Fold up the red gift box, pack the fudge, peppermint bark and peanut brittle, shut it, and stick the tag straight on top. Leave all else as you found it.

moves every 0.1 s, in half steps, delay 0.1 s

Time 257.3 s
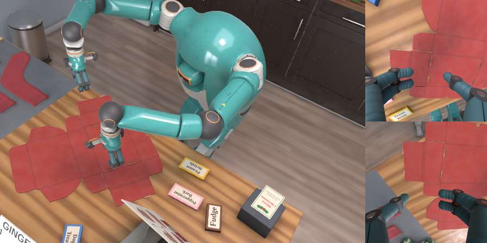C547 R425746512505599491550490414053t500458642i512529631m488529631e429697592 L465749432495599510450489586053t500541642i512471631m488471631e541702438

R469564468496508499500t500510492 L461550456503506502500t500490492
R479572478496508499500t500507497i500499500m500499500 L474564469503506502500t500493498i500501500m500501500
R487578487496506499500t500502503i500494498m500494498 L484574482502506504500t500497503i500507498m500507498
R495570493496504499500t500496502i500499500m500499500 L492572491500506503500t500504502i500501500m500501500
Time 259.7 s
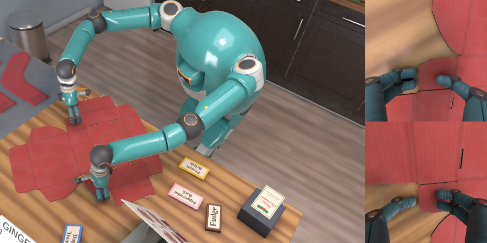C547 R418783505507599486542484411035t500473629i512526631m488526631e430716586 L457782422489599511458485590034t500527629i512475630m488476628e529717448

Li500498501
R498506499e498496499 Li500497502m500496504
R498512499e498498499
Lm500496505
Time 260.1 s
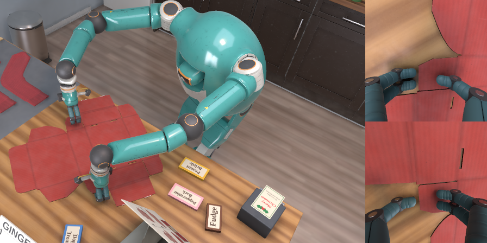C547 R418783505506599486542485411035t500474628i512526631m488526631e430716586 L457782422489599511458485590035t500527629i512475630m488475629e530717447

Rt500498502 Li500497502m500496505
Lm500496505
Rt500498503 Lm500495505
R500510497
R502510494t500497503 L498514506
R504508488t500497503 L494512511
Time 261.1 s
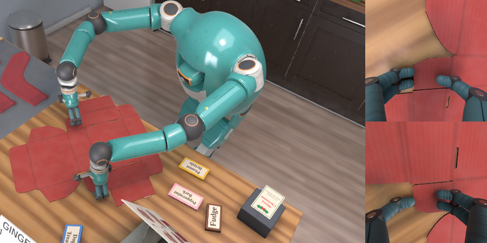C547 R419783503506599487542485411038t500471630i512526631m488526631e430716584 L455781424489599511458486590039t500527629i512471632m488470631e530717447

R507502485t500502502 L491504518m500501503
R506498489t500505501 L493500515i500506498m500503502
R505494491492500497500t500507500 L493494515508502503500i500508497m500505501
R505488491488500493500t500509499 L493488512513502506500i500510496m500507500
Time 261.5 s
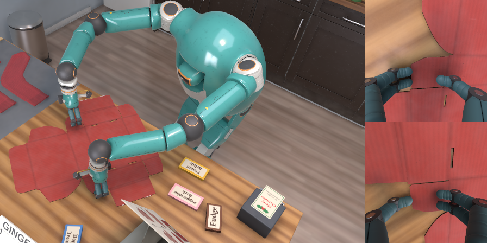C547 R419782501506599487542486410042t500466632i512526631m488526631e430716582 L455780425489599511458485590043t500527629i512467633m488467634e530717447

R507480491483498492500t500510498 L493482512517502508500i500511495m500509498
R509474489481498492500t500513496 L492476514518502509500i500513495m500510497
R511470483483498492500t500514495 L491470518517502508500i500514495m500511497
R512466479489498494500t500516494 L489468524511502506500i500503499m500515495
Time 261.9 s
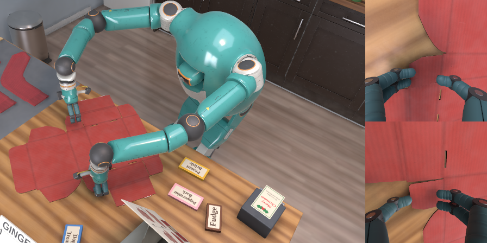C547 R419778501510597477541475412043t500465633i512526631m488526631e430716587 L455776426485597521459474588040t500527629i512476629m488464634e531716446

R515462471492498497500t500516493 L485466529506502505500i500497502m500519495
R520462465492500497500t500517493 L482464536508502503500i500495502m500522493
R525470459t500516494 L478468544i500496502m500524493
R525480456495498496500t500511497 L476478550m500524493
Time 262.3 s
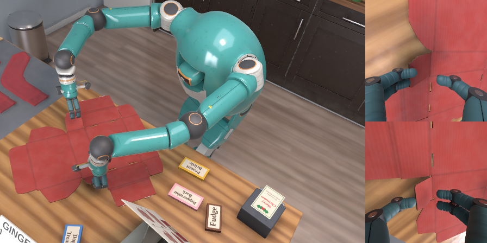C547 R421769497512595473541470414031t500477625i512526631m488526631e429713587 L453767429483596524460471587039t500527629i512476630m488467630e531713445

R521486460t500503501 L476488550506500502500m500518496
R518488461497500498500t500498503 L478496547506500502500i500496503m500510498
R519498459494500498500t500495504e506498469 L479506547508500503500m500497502
R519512456492500497500t500493505 L479518547509500502500i500495505m500489505
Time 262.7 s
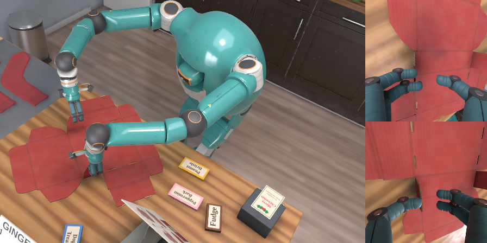C547 R426766488514595471541468415025t500483625i512526631m488526631e430712580 L449763439481595526461468587027t500527629i512477627m488487625e530711446

R518526458492500497500t500491505 L481534544509500502500i500493506m500488505
R515536461492500497500t500491505 L483546538509500502500i500491506m500488504
R513538464492500497500t500493503 L489556527509500502500i500490506m500486505
R512542471492500497500t500495502 L486544527510502503500i500498500m500491502
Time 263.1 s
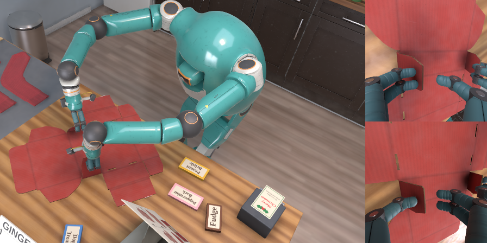C547 R430771479516593466540462417034t500474630i512526631m488526631e432715574 L444769447480593531462463585035t500527629i512472632m488477630e529715448

R508538483494500498500 L491536521508500503500i500502498m500496501
R505532491494500498500 L493532515505500504500i500503498m500501500
R502520494 L496520505503500502500
Rt500499500 Lm500503500
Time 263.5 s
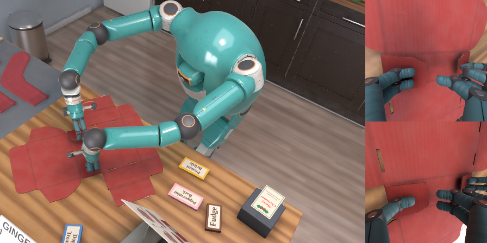C547 R431778476518591462539458418037t500471631i512526631m488526631e434721572 L443776451478591536463458583037t500527629i512473631m488472631e527720450

hold
Rt500500499 Lm500502500
Rt500501499
hold
R499494504506500502500 L502494497495500496500
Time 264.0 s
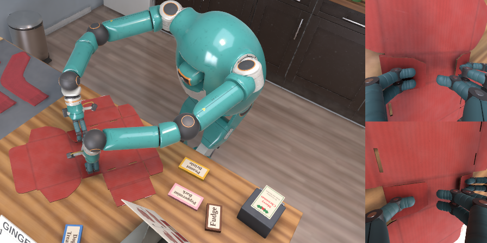C547 R431779476518591462539458418037t500471630i512526631m488526631e434721572 L442777451478591536463458583036t500527629i512474631m488475631e527720451

R494476513519502508500t500501499 L507476488481500488500
R489464524530502513500t500501500 L511466476471500482500
R482468536535500517500t500501500 L517470462468500480500
R476484547535500517500e502458481 L521486453468498480500m500499500
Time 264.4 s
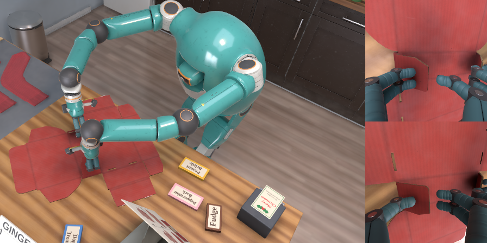C547 R430773480511597477541474413036t500472629i512526631m488526631e434716569 L445772447486597522460474588035t500527629i512474631m488475631e526715451

R474498553535500517500 L524500447466498478500
R477504548530500513500 L521506453471500482500
R487504526517500508500 L511504473485500490500
hold
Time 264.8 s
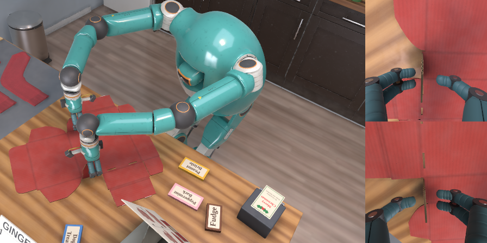C547 R424773491500600499543499410036t500473629i512526631m488526631e435709566 L449771436500600501457499590036t500527629i512474631m488474631e522710454

hold
hold
hold
hold
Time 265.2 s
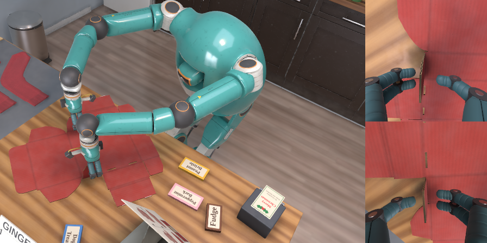C547 R424773491500600500543500410036t500473629i512526631m488526631e435709565 L450771436500600500457500590036t500527629i512474631m488474631e522710454

L500502503
L500504503
hold
hold
hold
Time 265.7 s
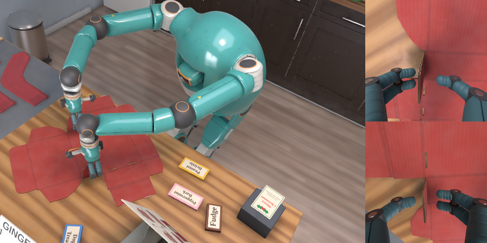C547 R424773491500600500543500410036t500473629i512526631m488526631e435709565 L450772436500600500457500590036t500527629i512474631m488474631e522710454

Rt500505500i500495500m500495500 Lt500495500i500505500m500505500
hold
Ri500495500m500495500 Li500505500m500505500
Rt500503500i500495500m500495500 Lt500498500i500505500m500505500
Ri500495500m500495500 Lt500498500i500505500m500505500
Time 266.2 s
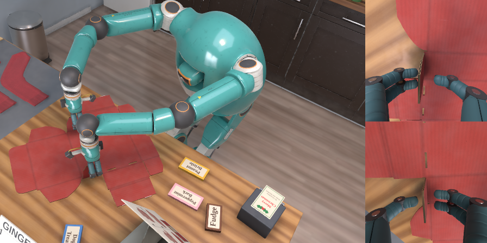C547 R424773491500600500543500410026t500477629i512521631m488521631e435709565 L450772436500600500457500590026t500522629i512478631m488479631e522710454

Rt500502500i500495500m500495500 Lt500498500i500505500m500505500
Rt500503500i500495500m500495500 Lt500497500i500505500m500505500
Rt500504500i500495500m500495500 Lt500497500i500505500m500505500
Rt500504500i500495500m500495500 Lt500496500i500505500m500505500
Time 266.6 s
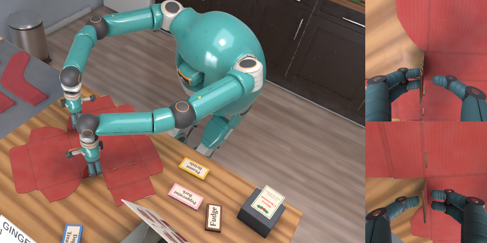C547 R424773491500600500543500410018t500480630i512515631m488515631e435709565 L450772436500600500457500590018t500520629i512484631m488485631e522710454

Rt500504500i500495500m500495500 Lt500496500i500505500m500505500
Rt500504500i500495500m500495500 Lt500496500i500505500m500505500
Rt500504500i500495500m500495500 Lt500496500i500505500m500505500
Rt500504500i500495500m500495500 Lt500496500i500505500m500505500
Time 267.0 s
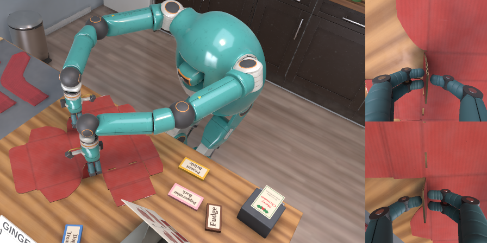C547 R424773491500600500543500410008t500485630i512510631m488510631e435709565 L450772436500600500457500590008t500515630i512490631m488490631e522710454

Rt500505500i500495500m500495500 Lt500496500i500505500m500505500
Rt500505500 Lt500495500i500504500
Rt500500499i500500499m500500499 Lt500498500m500501500
Rt500502497i500498498m500498498 Lt500498498i500502498m500502498
Rt500504496i500496497m500496497 Lt500496497i500504497m500504497
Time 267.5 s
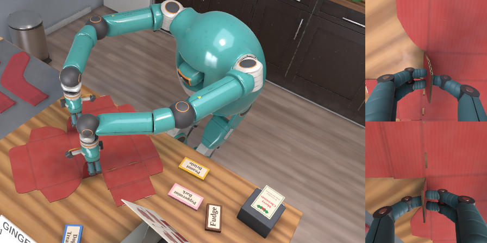C547 R424773491500600500543500410000t500489630i512506631m488506631e435709565 L450772436500600500457500590000t500511630i512494632m488494632e522710454

Rt500506496i500495497m500495497 L500500500t500494495i500505496m500506496
Lt500495496m500505497
Rt500506497 Lt500494496i500505497m500506497
R495500496500498500500 L501500498500498500500t500495498
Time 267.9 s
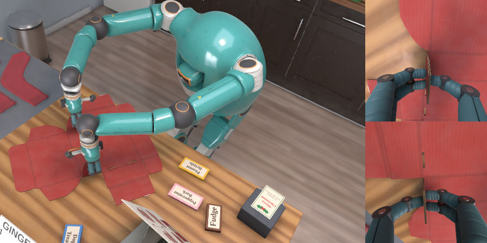C547 R424773491500600500543500410000t500489629i512505630m488505630e435709565 L450772436500600500457500590000t500510629i512494630m488495630e522710454

R491500493501492498500i500495498m500495498 L504500498500492500500
R486500486500488500500 L506500499500488500500
R481498482500484500500 L508500499500484500500
R476498479500482500500 L511500499500482500500
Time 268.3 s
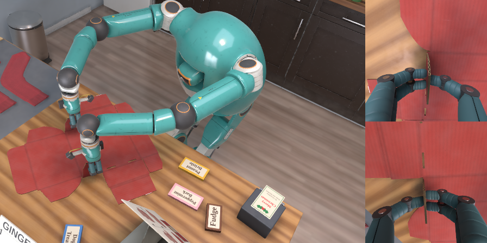C547 R422773489500600500547500412000t500489629i512505630m488505630e436709563 L450772436500600500453500588000t500511629i512495630m488495630e523710453

R477498477500482500500 L511498499500482500500
R479500478500482500500 L510498500500482500500
R482500484500484500500 L509500502500484500500
R489500489499490502500 L506502502500490500500
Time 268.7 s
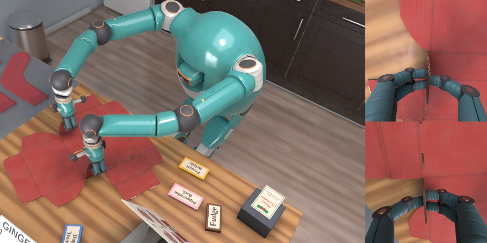C547 R418773485500600500559500419000t500489629i512505630m488505630e440709556 L453772436500600500441500581000t500511629i512495630m488495630e526711450

R493498492499494502500 L504500501500494500500
R495500496
R498500499
hold
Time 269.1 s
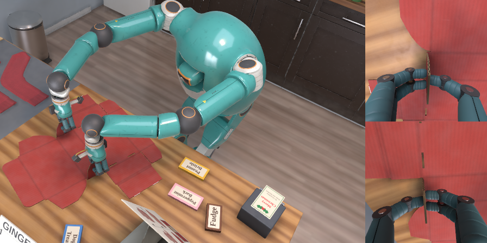C547 R416773483500600500563500423000t500489629i512505630m488505630e441709553 L454772436500600500437500578000t500511629i512495630m488495630e527711449

hold
hold
hold
L500498500
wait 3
Rt500503498i500497498m500497498 Lt500497498i500503498m500503498
R500498500t500501500i500499500m500499500 L500498500t500499500i500501500m500501500
Rt500499500i500501500m500501500 Lt500501500i500499500m500499500
Rt500498500i500503500m500503500 Lt500503500i500497500m500497500
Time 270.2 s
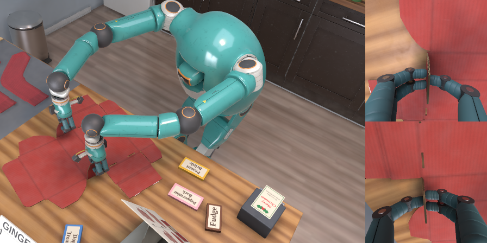C547 R416773483500600500563500423000t500489629i512505630m488505630e441709553 L454771436500600500437500578000t500511629i512494630m488495631e527711449

Rt500496499i500504499m500504499 Lt500504499i500496499m500496499
Rt500494500i500509500m500509500 Lt500506500i500492500m500491500
Rt500486500i500516500m500516500 Lt500513501i500485500m500484500
Rt500487501i500517500m500517500 Lt500513501i500484500m500483500
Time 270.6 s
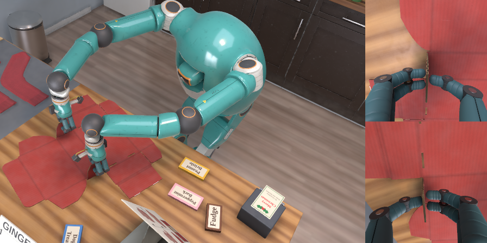C547 R416773483500600500563500423007t500485629i512509630m488509630e441709553 L454771436500600500437500578008t500515629i512490630m488491630e527711449

Rt500491501i500512500m500512500 Lt500509501i500488500m500488500
hold
hold
Rt500500499 Lt500500499
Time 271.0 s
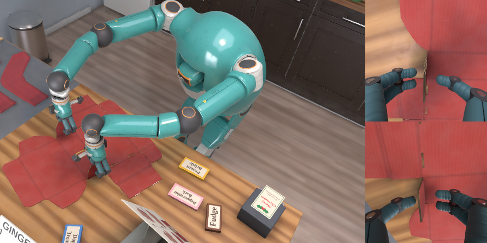C547 R416773483500600500563500423035t500473630i512525630m488525630e441709553 L454771436500600500437500578035t500527630i512475630m488475631e527711449

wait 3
L500498500
R500498500
hold
R502482504 L503484500
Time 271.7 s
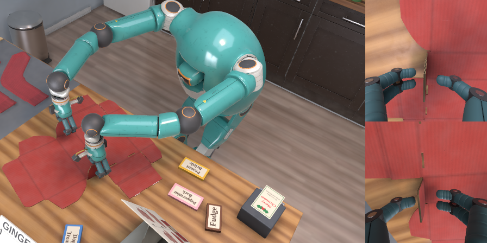C547 R416773483500600500563500423036t500473629i512525630m488526630e441709553 L454771436500600500437500578036t500527629i512474630m488474631e527710449

R504448514 L513446500
R507428533498500499500 L533428500503500502500
R516450566495500496500e455474589 L567448502505500504500
R518484593495500493500e450490618 L595484499508500503500
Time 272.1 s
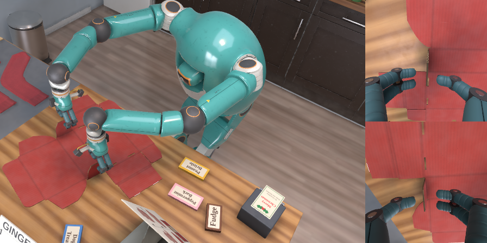C547 R416764486500600499563499423036t500473629i512526630m488526630e438705559 L457762436499600500437499578036t500527629i512474630m488474631e531706445

R512508604495500493500e459502623 L603504489508500503500
R501518602493500492500e471508617 L600516479509500505500
R489524601493500492500e482508613 L596522469508500506500
R486534596493500492500 L591532465509500505500
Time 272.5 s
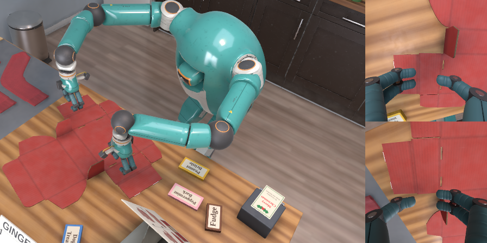C547 R419762507504600494563493423036t500473629i512526630m488526630e429704584 L477761434495600505437493577036t500527629i512474630m488474631e554707431

R481542589493500492500 L585540463508500503500
R482548575495498493500 L569548468508500503500
R487552546497498495500 L541552477506500505500
R492544517497500498500 L517546488
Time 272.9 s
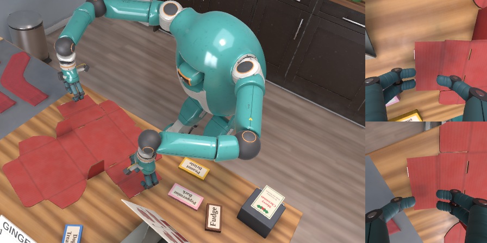C547 R415771526509599489563486423036t500473629i512526630m488526630e429707605 L495769427492599510437487577036t500527629i512474630m488474631e574710426

R495526503 L504526495
hold
hold
hold
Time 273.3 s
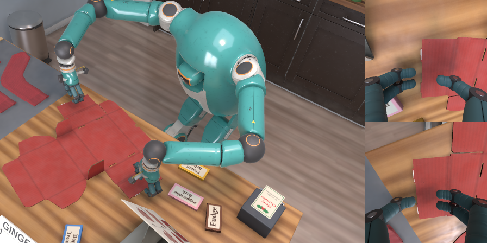C547 R414777528510599488563484424036t500473629i512526630m488526630e429709607 L497775426490599512438485577036t500527629i512474630m488474631e577712426

R496508502 L499508504500498500500
R492518504 L498518509
R491522505 L498524509
R493520502500498500500 L498522506
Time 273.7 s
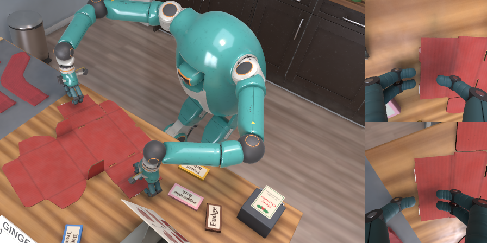C547 R413780529510599488563485424036t500473629i512526630m488526630e429710607 L497778427490599512437485576036t500527629i512474630m488474631e577713426

R496522502 L498522503
R500522500 L499520502500498500500
R504514495 L495512506
R510506487t500500501 L491506511
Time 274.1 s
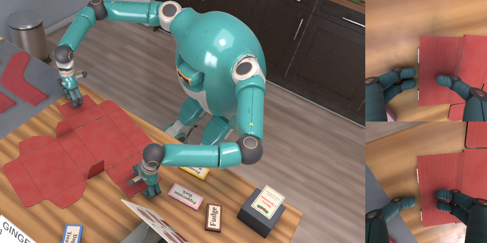C547 R412783529510599488563485424035t500473628i512526630m488526630e429712607 L497782427490599511436485576036t500527629i512475630m488474630e576715426

R514506486 L489506514
R514506486t500500502 L489504514
R513504487 L489504514i500499501
R512504484t500501502e499498489 L488504516m500500501
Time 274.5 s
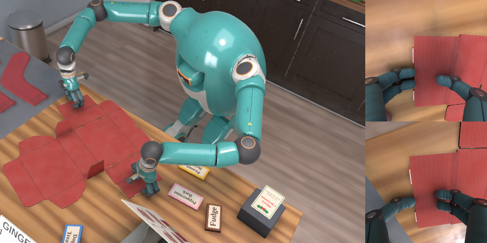C547 R414783527509599489563486424037t500471629i512526630m488526630e429713605 L495782429490599511436486576037t500527629i512473630m488473630e575715427

R511500486 L488498516i500502501m500502501
R511496489497498495500t500505501 L490494513506502502500i500504501
R510490490493498492500t500507500 L491490511508502506500i500506500m500506500
R507486491489500491500t500509499 L493484509511500509500i500508499m500508499
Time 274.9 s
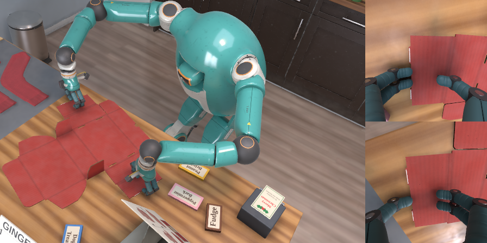C547 R415782526510599488563485424042t500466632i512526630m488526630e429712604 L494781430490599512436484576042t500527629i512468632m488468632e574715427

R507480491486500489500t500511497 L493478509513500510500i500510498m500510498
R510476490486498489500t500513496 L491474511514502511500i500511497m500511497
R515472484489498491500t500515495 L486472517510502510500i500512496m500512496
R519468479t500516494 L483468522507502508500i500513496m500513496
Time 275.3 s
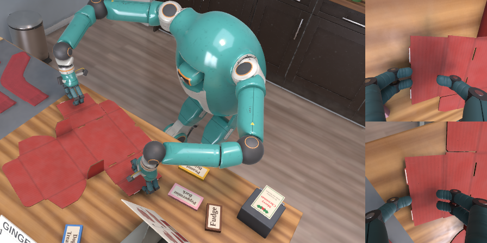C547 R415778526516597481562475425043t500465633i512526630m488526630e429711607 L494776431484597519437475574042t500527629i512468633m488468633e577715426

R525464471494498495500t500518493 L478466528506502505500i500514495m500514495
R529468467t500519493 L474468533i500515495m500515495
R528482468t500519493 L477482530i500515496
R519498479497498495500t500515496 L484500520506502502500m500512498
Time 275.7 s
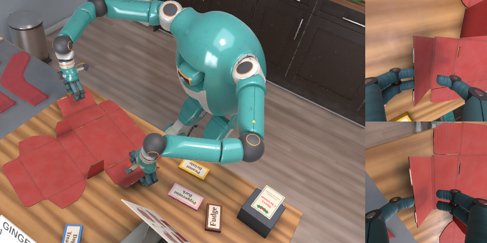C547 R418769523517596479562473426034t500475626i512526630m488526630e429709607 L491768434482596520438473573035t500527629i512475628m488475628e576712426

R498514503497500495500 L502514497506502502500
R480518525495500496500t500500503 L520520478505502504500i500502503m500501503
R473524535495500496500t500496505 L528526468505500504500i500498504m500497504
R474530533t500493507 L526530470505500504500i500496504m500495504
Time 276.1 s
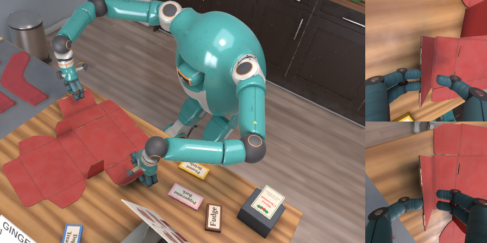C547 R416771525520595476561469427023t500485623i512526630m488526630e429709609 L494770431481595523439470573027t500527629i512483627m488483627e578712426

R481542521500500500500t500492505e503508510 L517542478500500500500i500494503m500493503
R495550503503500502500t500491503 L504552495497500498500i500493502m500493502
R510536487 L489536511i500494501
R517510478498500499500 L481508521502500501500i500496500m500497500
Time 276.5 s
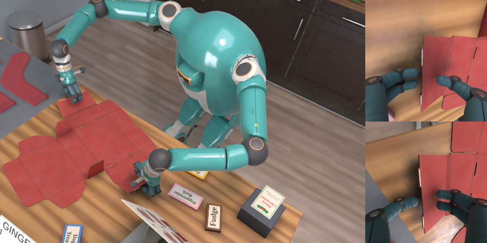C547 R413780528520595477561470427032t500476629i512526630m488526630e430712611 L496779429481595523439470573033t500527629i512477631m488476631e581716426

R520484478492500494500 L481482524508500506500
R518472481489500491500 L485472519511500509500
R510472487492500494500 L490472513508500506500
R506478492 L493478509
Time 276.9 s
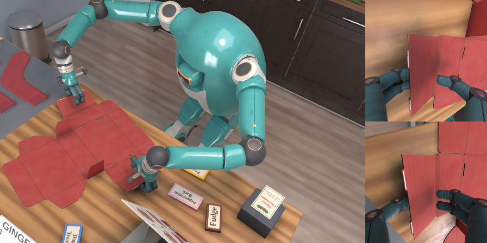C547 R417777523523593472560463429035t500473629i512526630m488526630e429713610 L492775433477593528440463571036t500527629i512474631m488474631e579717426

R505478494 L494478508
R507478495 L495480506
L498486503
hold
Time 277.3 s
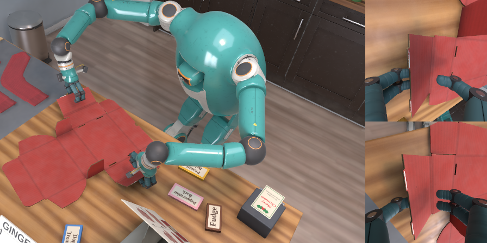C547 R418772522524593471560463429035t500473629i512526630m488526630e429711609 L491771434476593529441463571036t500527629i512474631m488474631e579715426

hold
R500500500
Rt500502500i500496500m500496500 Lt500494501i500505500m500505500
Ri500495500m500495500
Lt500494500i500500499m500505500
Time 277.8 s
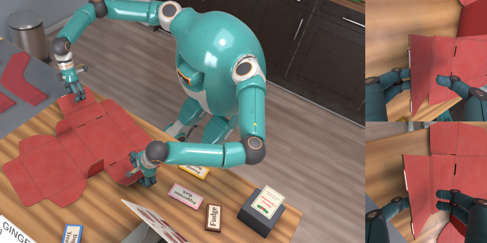C547 R418772522524593471560463429033t500473629i512524630m488524630e429711609 L491771434476593529441463571032t500525630i512475631m488475631e579715426

Rt500501500i500495500m500495500 Li500498500m500499500
Rt500499500i500495500m500495500
Rt500499500i500495500m500495500 Lt500499500
Rt500500499i500495500m500495500 Lt500498500
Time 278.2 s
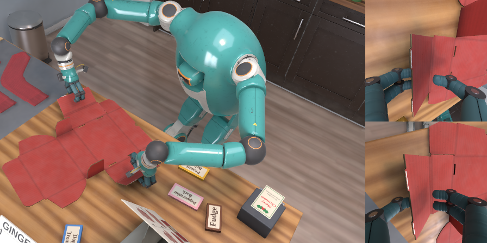C547 R418772522524593471560463429027t500474630i512518630m488518630e429711609 L491771434476593529441463571028t500520629i512475631m488476631e579715426

Rt500501500i500495500m500495500 Lt500497500
Ri500495500m500495500
Ri500495500m500495500
Ri500495500m500495500 Lt500499500
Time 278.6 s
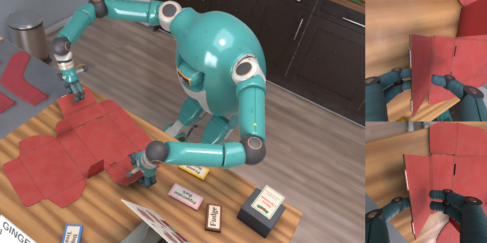C547 R418772522524593471560463429022t500473630i512513630m488513630e429711609 L491771434476593529441463571026t500517629i512474631m488475631e579715426

Ri500495500m500495500
Ri500495500m500495500 Lt500502500
Ri500495500m500495500 Lt500501499i500503499m500504499
Rt500507499i500500499m500500499 Lt500497497i500507498m500507497
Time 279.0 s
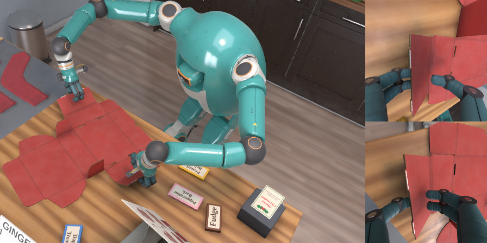C547 R418772522524593471560463429016t500474630i512507631m488507631e429711609 L491771434476593529441463571026t500518629i512474631m488475631e579715426

Rt500511497i500498498m500498498 Lt500491494i500510496m500511495
Rt500514494i500495496m500495496 Lt500491495i500509496
Rt500514493i500493495m500493495 Lt500492496i500508497m500508497
Rt500509495 Lt500495499m500506499
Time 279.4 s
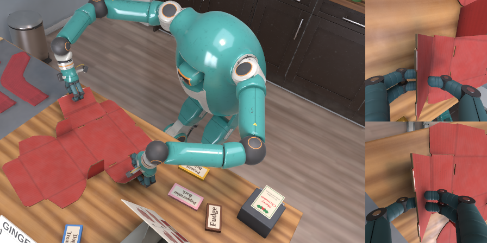C547 R418772522524593471560463429002t500484627i512504628m488504628e429711609 L491771434476593529441463571009t500510624i512483627m488484627e579715426

Rt500510497i500492497m500492497 Lt500496500i500505499m500505499
Ri500491497 Lt500496500i500505499m500505499
Rm500491496 Lt500495500i500505500m500506499
R501498498502500501500t500510496i500489495m500490495 L499498502498500499500t500495498i500506499m500507498
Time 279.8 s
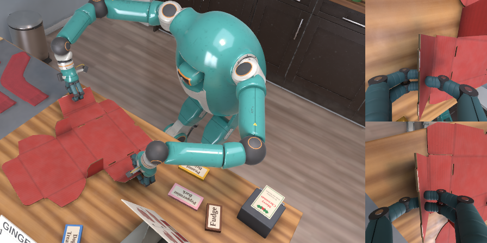C547 R418772522524593471559462429000t500487627i512503629m488503629e429711609 L491771434476593529441463571002t500506624i512487627m488488627e579715426

R505484491509500507500t500511495i500489494m500489494 L491482511491500493500t500494498m500508498
R511466483518500516500 L481466521483500486500t500493497i500507498m500508497
R519456472522500520500 L474458530476500481500t500492496i500507497
R527458465525500523500 L470460538475500477500i500508497m500508496
